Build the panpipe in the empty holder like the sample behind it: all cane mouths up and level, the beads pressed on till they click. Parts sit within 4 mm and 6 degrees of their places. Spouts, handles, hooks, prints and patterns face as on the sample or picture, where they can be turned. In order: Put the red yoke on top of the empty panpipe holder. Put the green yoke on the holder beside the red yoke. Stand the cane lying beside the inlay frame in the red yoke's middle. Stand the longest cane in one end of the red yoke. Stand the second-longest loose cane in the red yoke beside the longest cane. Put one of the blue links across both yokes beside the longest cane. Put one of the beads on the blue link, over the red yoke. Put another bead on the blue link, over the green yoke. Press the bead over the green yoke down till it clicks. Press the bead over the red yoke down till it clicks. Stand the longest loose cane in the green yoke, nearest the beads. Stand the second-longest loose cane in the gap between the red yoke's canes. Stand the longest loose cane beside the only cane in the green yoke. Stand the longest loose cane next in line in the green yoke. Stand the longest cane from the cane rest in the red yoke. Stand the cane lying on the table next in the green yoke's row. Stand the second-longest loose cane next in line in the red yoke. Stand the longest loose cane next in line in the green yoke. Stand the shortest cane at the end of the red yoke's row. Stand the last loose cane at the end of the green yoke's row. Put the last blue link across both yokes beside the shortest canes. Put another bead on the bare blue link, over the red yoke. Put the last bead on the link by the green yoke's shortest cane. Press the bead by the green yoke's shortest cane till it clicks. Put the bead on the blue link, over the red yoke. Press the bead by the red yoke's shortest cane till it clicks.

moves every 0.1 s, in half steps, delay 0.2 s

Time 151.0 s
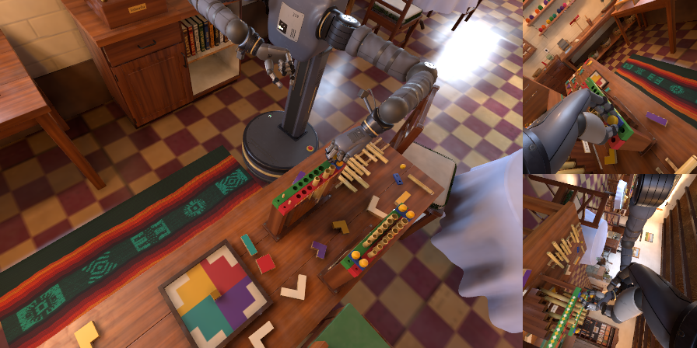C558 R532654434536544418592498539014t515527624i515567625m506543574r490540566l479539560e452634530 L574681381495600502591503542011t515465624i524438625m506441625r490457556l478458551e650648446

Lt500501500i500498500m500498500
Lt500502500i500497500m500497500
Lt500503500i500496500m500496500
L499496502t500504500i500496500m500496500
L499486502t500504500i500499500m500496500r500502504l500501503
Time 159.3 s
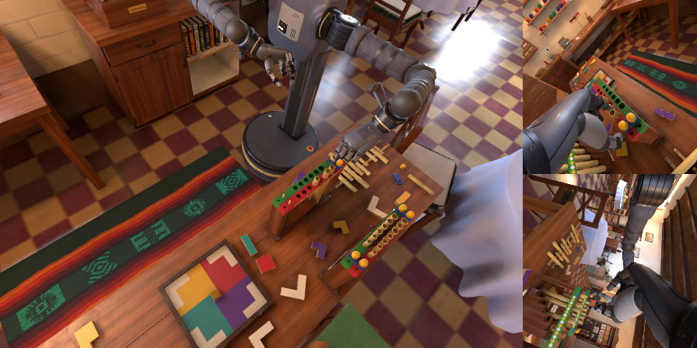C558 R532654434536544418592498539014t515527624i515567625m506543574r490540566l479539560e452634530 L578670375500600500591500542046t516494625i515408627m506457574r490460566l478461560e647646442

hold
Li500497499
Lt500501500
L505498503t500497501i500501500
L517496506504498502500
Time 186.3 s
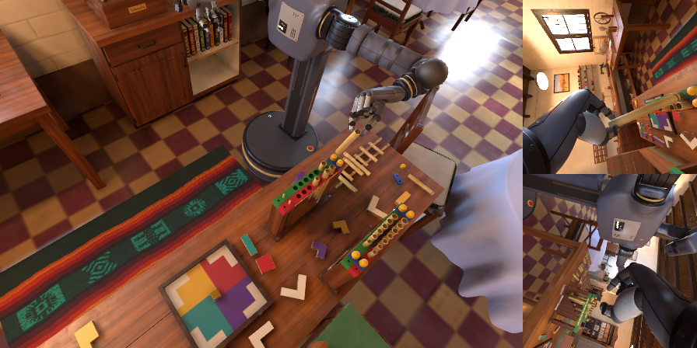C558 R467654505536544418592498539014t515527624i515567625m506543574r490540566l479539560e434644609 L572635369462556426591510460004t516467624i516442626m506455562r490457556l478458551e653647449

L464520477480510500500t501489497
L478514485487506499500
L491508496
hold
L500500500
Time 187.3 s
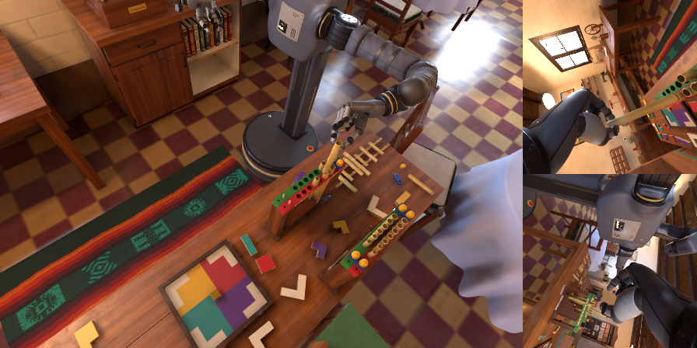C558 R467654505536544418592498539014t515527624i515567625m506543574r490540566l479539560e434644609 L561640363455542422587500450004t516468624i516442626m506455562r490457556l478458551e648646444

L504510506490500507500
L504520506493500506500
L502526505494500504500
L499530502
L500528500
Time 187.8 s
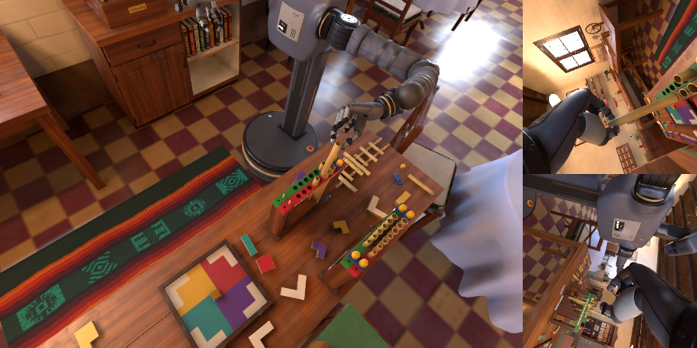C558 R467654505536544418592498539014t515527624i515567625m506543574r490540566l479539560e434644609 L562643364453535419587501450004t516468624i516442626m506455562r490457556l478458551e651646447

L500520500
L500510500
L499504502
hold
hold
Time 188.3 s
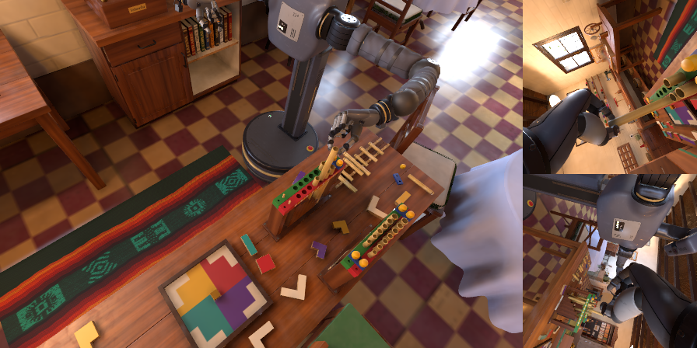C558 R467654505536544418592498539014t515527624i515567625m506543574r490540566l479539560e434644609 L562648364453534419587500450004t516468624i516442626m506455562r490457556l478458551e653647449

hold
L500500500499500502500
L502502501
L502508501499500502500
L502512501
L500514500
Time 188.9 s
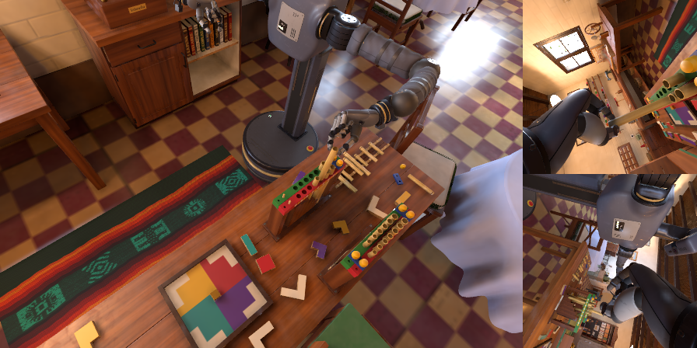C558 R467654505536544418592498539014t515527624i515567625m506543574r490540566l479539560e434644609 L562648364452534419586501450004t516468624i516442626m506455562r490457556l478458551e653647449

L500512500
L500508500
hold
hold
hold
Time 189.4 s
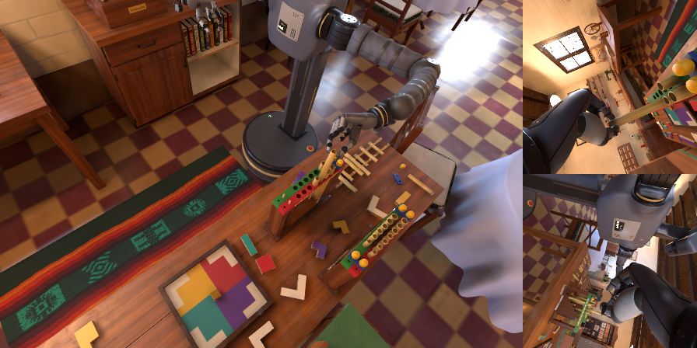C558 R467654505536544418592498539014t515527624i515567625m506543574r490540566l479539560e434644609 L562651364452533419586501450004t516468624i516442626m506455562r490457556l478458551e654647450

L500514500
L500534500
L500560500
L500580500
L502592501
Re498500499 L502592501498500499500e500522500
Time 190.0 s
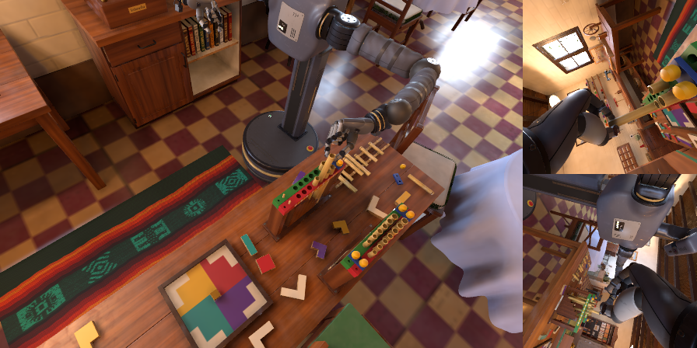C558 R467654505536544418592498539014t515527624i515567625m506543574r490540566l479539560e434644609 L562658364452533419587501450004t516468624i516442626m506455562r490457556l478458551e655647450

L500576500e496524498
L500556500t500492498i501509497e496518498
L500534500t500497499i500503499e496514498
L499518502t501501500i500499500
L499510502t502501500i500498500
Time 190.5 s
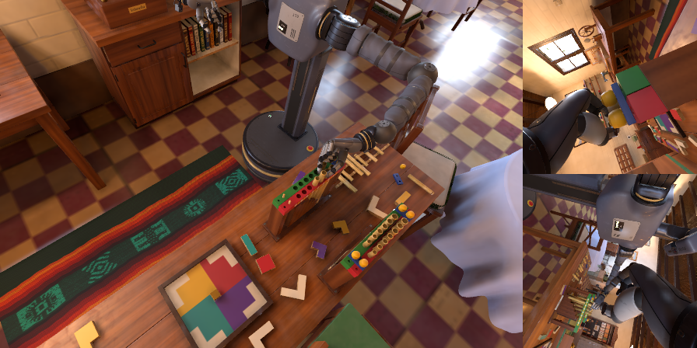C558 R467654505536544418592498539014t515527624i515567625m506543574r490540566l479539560e434644609 L562679364453532418587500450004t516468624i516442626m506455562r490457556l478458551e655652451

Lt502503500i500496500
Lt502503500i500495500
Lt502504500i499494500m500501505r500502504l500500503
Lm500501504r500501503l500501503
L502498501m500501507r500502506l501502506
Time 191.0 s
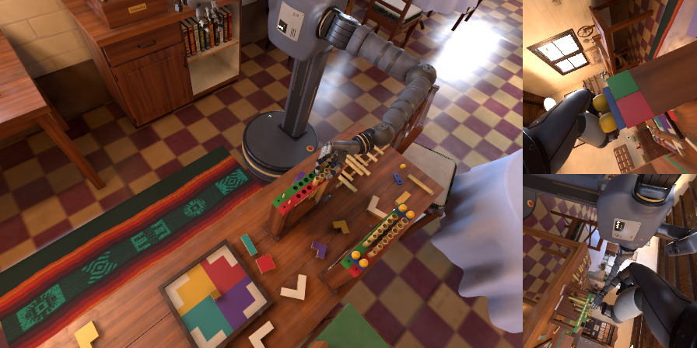C558 R467654505536544418592498539014t515527624i515567625m506543574r490540566l479539560e434644609 L562681364453533418587500450011t514472624i516438626m506455562r490457556l478458551e654653450

L502492501r500501504
L502480501m500500504r500500504l500500503e501510503
L502468501i500501499m500499503r500500502l500500502
L500466500t499498500m500500502r500500502
L499476502t499497500m500500502
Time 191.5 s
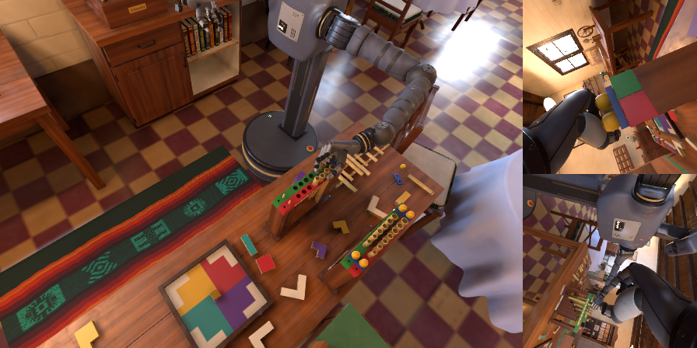C558 R467654505536544418592498539014t515527624i515567625m506543574r490540566l479539560e434644609 L562679364453533418587500450015t516475624i515434626m506457570r490459563l479460557e655653451

L499486502t499497500m500500502r500500502l501500501
Lr500501501
Lr500501501
hold
hold
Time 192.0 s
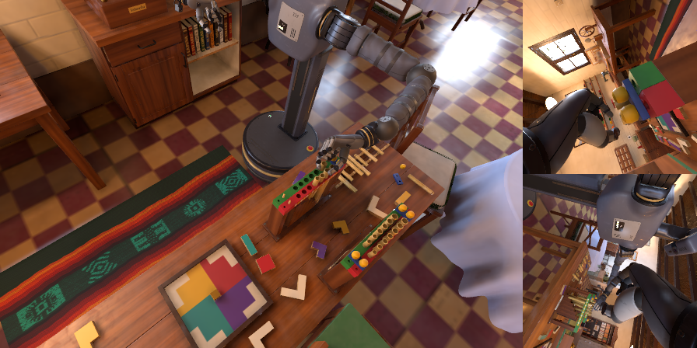C558 R467654505536544418592498539014t515527624i515567625m506543574r490540566l479539560e434644609 L562674364453533418587500450011t515472624i516435625m507456574r490459566l479461559e655653451

L500488500
L500472500
L500450500
L500430500
L500432500
L500448500
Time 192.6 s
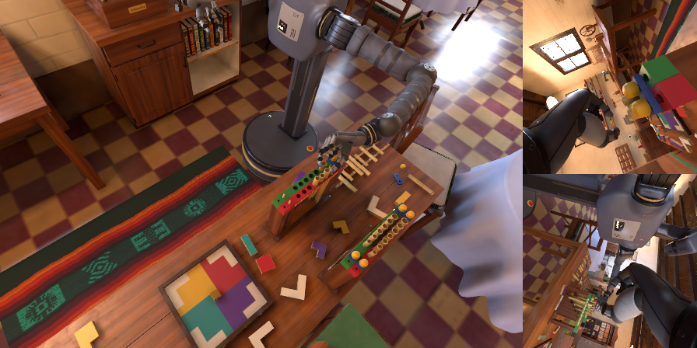C558 R467654505536544418592498539014t515527624i515567625m506543574r490540566l479539560e434644609 L562668364453533418587500450011t515472624i516435625m507456574r490460566l479461559e655653451

L498470499
hold
hold
hold
hold
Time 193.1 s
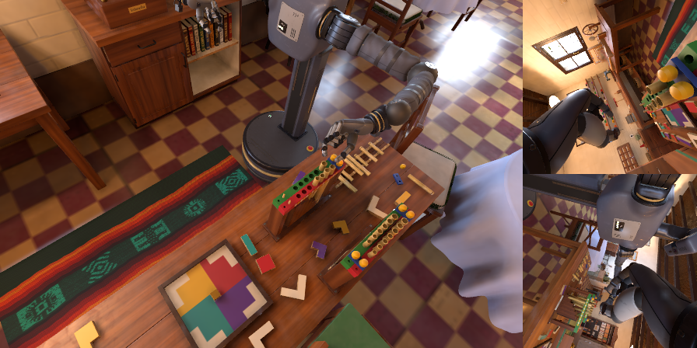C558 R467654505536544418592498539014t515527624i515567625m506543574r490540566l479539560e434644609 L562657364453533418587500450011t515472624i516435625m507456574r490460566l479461559e654651450

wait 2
L499498502
L499494502498502499500
L497494501499502497500
L496492500
L496492500499500497500e501490498
L496490500497502496500e501486498
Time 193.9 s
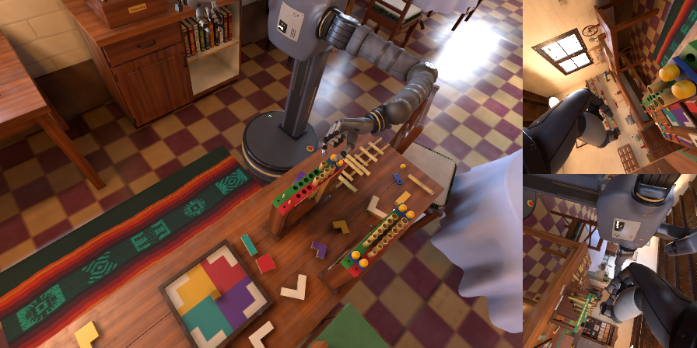C558 R467654505536544418592498539014t515527624i515567625m506543574r490540566l479539560e434644609 L562656364452533419586499449011t515472624i516435625m507456574r490460566l479461559e654651450

L493490501497502496500e498486495
L490488502496502498500e496490494
L488488503495502497500e497490492
Re502500501 L486488502495504496500e494486493
Re502500501 L483490503497504496500e493486492
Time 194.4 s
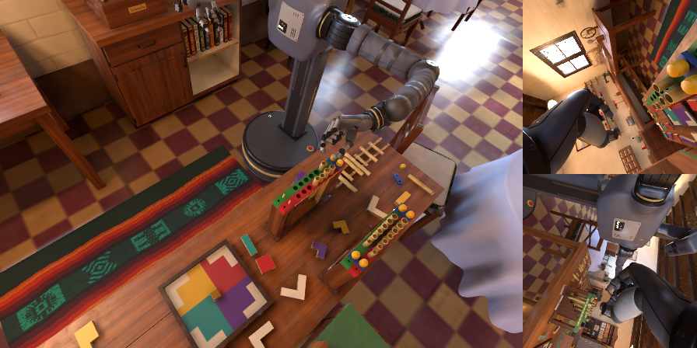C558 R467654505536544418592498539014t515527624i515567625m506543574r490540566l479539560e434644609 L560653364452532418585496448011t515472624i516435625m507456574r490460566l479461559e653648449

Re502500501 L482490505497504496500e493488492
Re502500501 L480490504497504496500e491490491
Re499508497 L478490505497504496500
L475490506497506496500
L472492507498506499500
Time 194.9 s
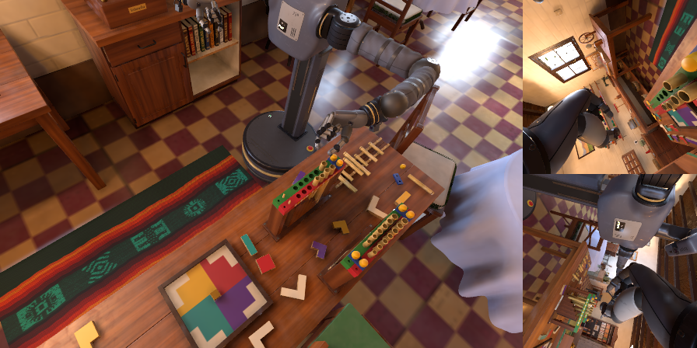C558 R467654505536544418592498539014t515527624i515567625m506543574r490540566l479539560e434644610 L555651365450531419583491445011t515472624i516435625m507456574r490460566l479461559e651645447

L472494507498506499500
L472496509499506497500
L473496510499506497500e485498489
L472498509500506500500e487500490
L474502508501506503500e488502488
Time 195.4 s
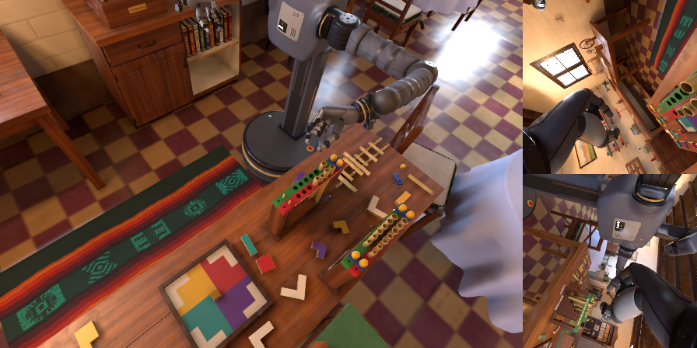C558 R467654505536544418592498539014t515527624i515567625m506543574r490540566l479539560e434645609 L548649368446531422580489441011t515472624i516435625m507456574r490460566l479461559e648645443

L474504508501506503500e489504490
L476504509502506501500e490504489
L481506509502504501500e493502492
L484506506501504503500e494502495
L487508505503504504500e495502496
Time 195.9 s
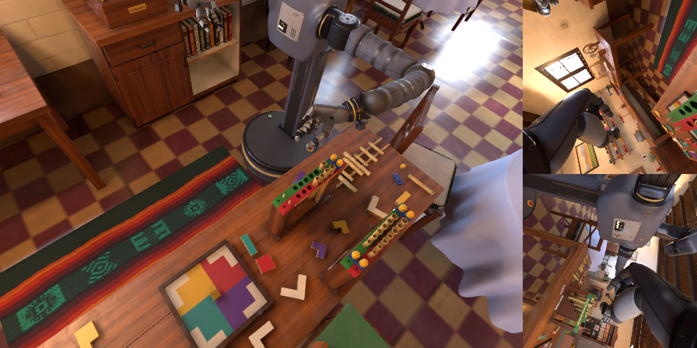C558 R467654505536544418592498539014t515527624i515567625m506543574r490540566l479539560e434645609 L541650370442531425577490436011t515472624i516435625m507456574r490460566l479461559e644646440

L489510504505502504500e497502496
L495510502505500504500e500502500
L499510502503500504500e504500502
L504510500503500504500e505498504
L509510500505498504500e506498505
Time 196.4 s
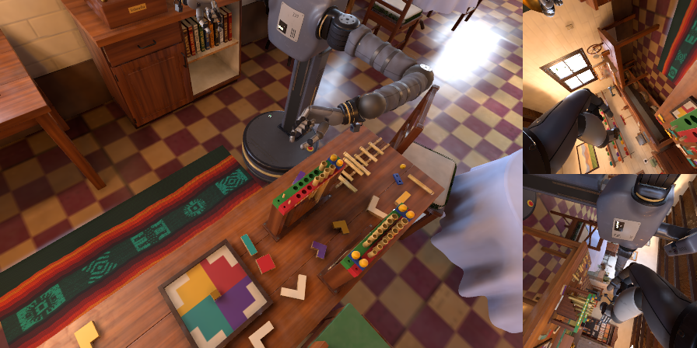C558 R467654505536544418592498539014t515527624i515567625m506543574r490540566l479539560e434645609 L538652371439531427576495435011t515472624i516435625m507456574r490460566l479461559e643646439

L512512497e508500506
L516510494503496504500e508498506
L519510493503496504500e508496511
L523510493504494502500
L526508492504494502500
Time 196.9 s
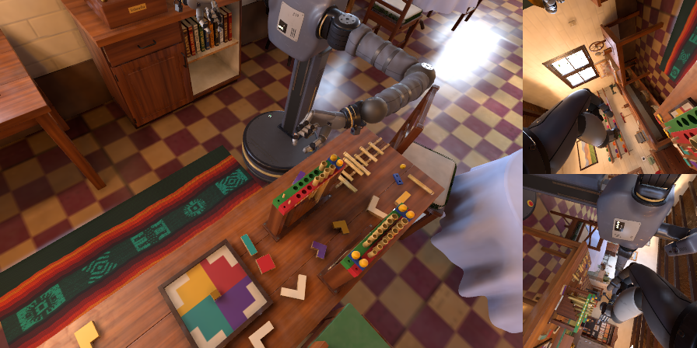C558 R467654505536544418592498539014t515527624i515567625m506543574r490540566l479539560e434645609 L541655370440532426577499437011t515472624i516435625m507456574r490460566l479461559e645646441

L526506492503494504500
L528506491502494501500
L528506493500494500500
L530504492500494500500
L529502494500494500500
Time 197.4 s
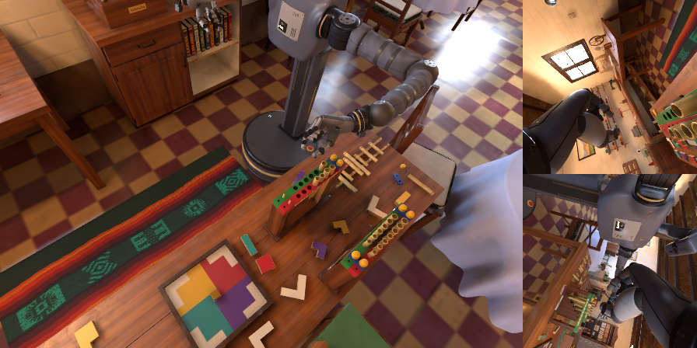C558 R467654505536544418592498539014t515527624i515567625m506543574r490540566l479539560e434645609 L548657368444533424581502441011t515472624i516435625m507456574r490460566l479461559e649645444

L528500493500494500500
L525500494500494500500
L525500494501494498500
L524500496501494498500
L522498495
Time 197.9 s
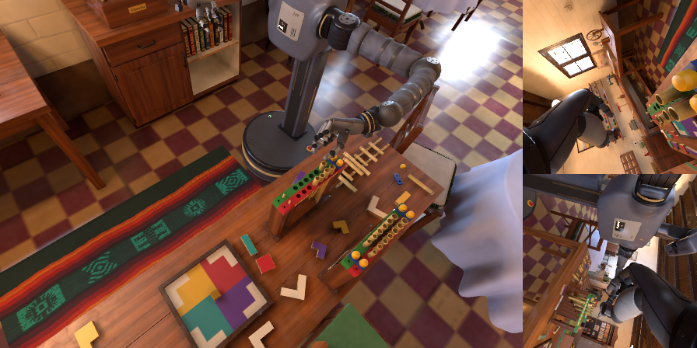C558 R467654505536544418592498539014t515527624i515567625m506543574r490540566l479539560e434645609 L555657366448533421584502445011t515472624i516435625m507456574r490460566l479461559e652645447

L520498496500496500500
L515498496
L512498497498496499500
L512498499
L509498500
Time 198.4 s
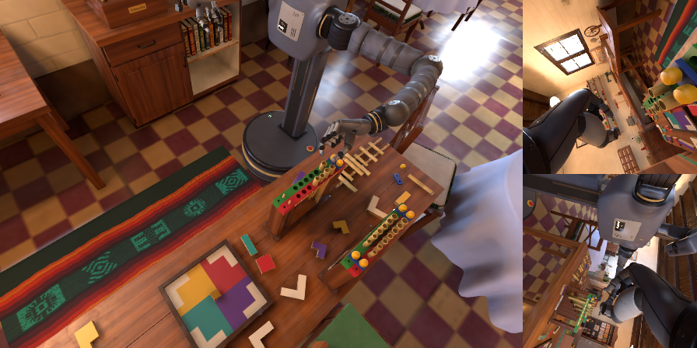C558 R467654505536544418592498539014t515527624i515567625m506543574r490540566l479539560e434645609 L560657364451533419586501448011t515472624i516435625m507456574r490460566l479461559e654644450

hold
hold
L500500500
L503500508504498500500
L506498516510496498500
L510496531515492496500
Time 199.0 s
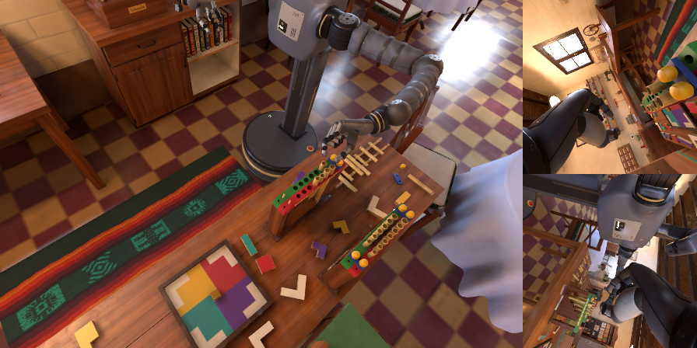C558 R467654505536544418592498539014t515527624i515567625m506543574r490540566l479539560e434645609 L562657364452533419586501449011t515472624i516435625m507456574r490460566l479461559e655644451

L513494543522488495500
L517494554529486496500
L519492559531484495500
L520492560534484494500
L519492559534484494500
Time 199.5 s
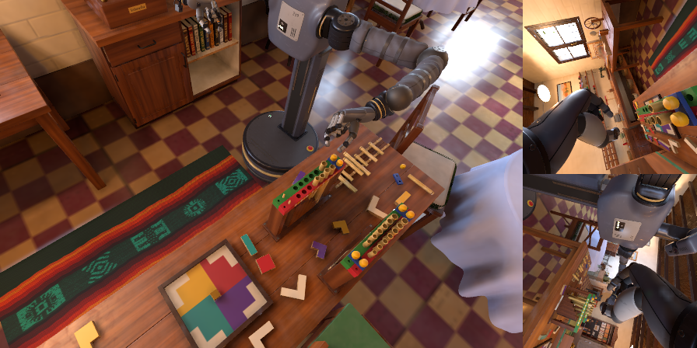C558 R467654505536544418592498539014t515527624i515567625m506543574r490540566l479539560e434645609 L566657375461550422591506459011t515472624i516435625m507456574r490460566l479461559e659640456

L519494559534484494500
L519494559534484494500
L520494560535484496500
L520494560533484495500
L519494559534484494500
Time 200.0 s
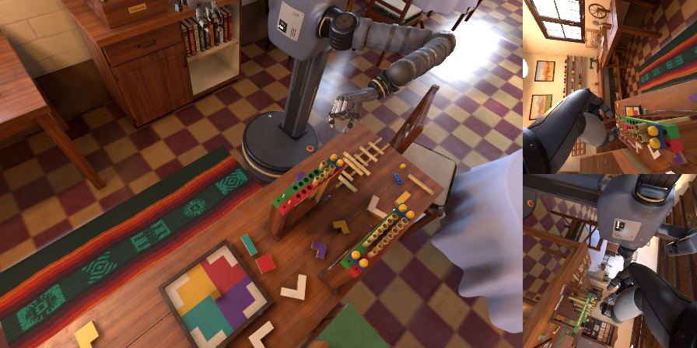C558 R467654505536544418592498539014t515527624i515567625m506543574r490540566l479539560e434645609 L572656391476573437596510475011t515472624i516435625m507456574r490460566l479461559e663631466

L519496559534486494500
L519496559533486495500e502466534
L520494558533484495500
L520496558534484494500
L520496558534484494500
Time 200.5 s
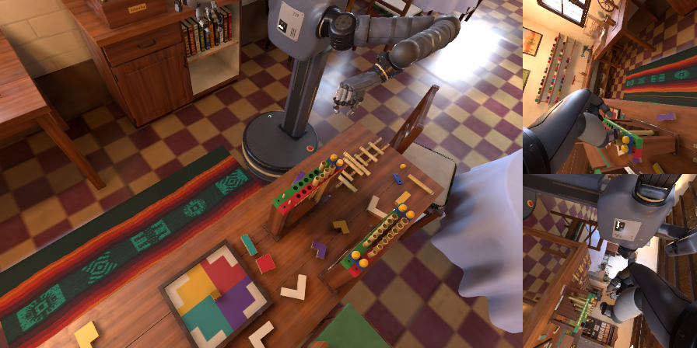C558 R467654505536544418592498539014t515527624i515567625m506543574r490540566l479539560e434645609 L578655408488590459599510493011t515472624i516435625m507456574r490460566l479461559e665623475

L520496556534484494500
L520496556534484494500
L518496552531486495500
L516498547526488497500e506506516
L511498534519492498500e508518506
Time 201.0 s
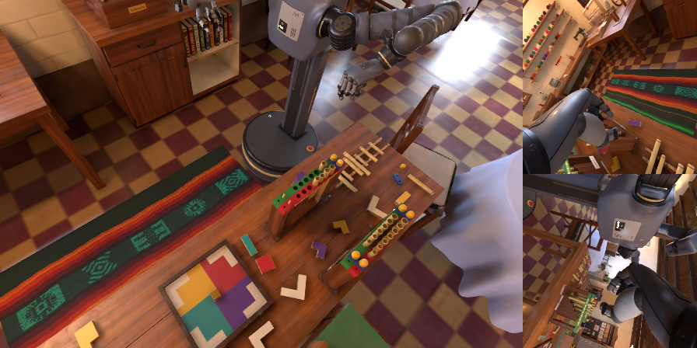C558 R467654505536544418592498539014t515527624i515567625m506543574r490540566l479539560e434645609 L584654424498599487599504510011t515472624i516435625m507456574r490460566l479461559e665616484

L509500519512494497500e505516498
L506500507507498499500e500506496
L501500503e501502498
L500500500500500500500
hold
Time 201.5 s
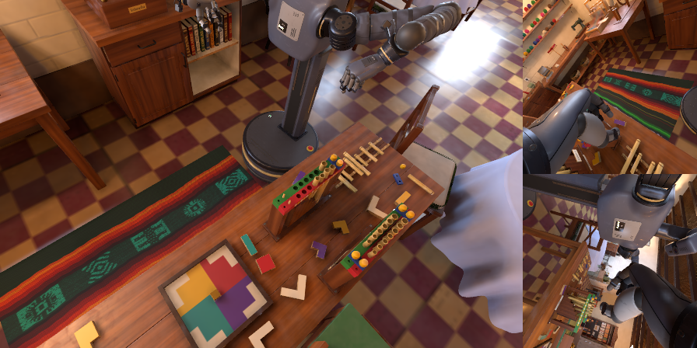C558 R467654505536544418592498539014t515527624i515567625m506543574r490540566l479539560e434645609 L586654431500600500599500516011t515472624i516435625m507456574r490460566l479461559e666618486

L500500500 B500500501
B500500508
B500500522
B501500539
R504500497 L503500499 B501500552
